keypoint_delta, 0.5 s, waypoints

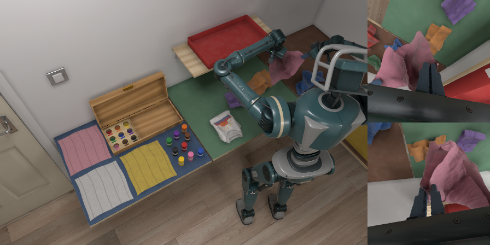R 686 1193 1206, -36 84 42, -75 0 -66, 9. L 496 1169 1165, 18 94 30, -82 -2 57, 2. Base. Camera 1570, 2 84 54, 100 -2 0

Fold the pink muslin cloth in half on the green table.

R510518491490497500498497505 L506469520495510465482510463 B500500500
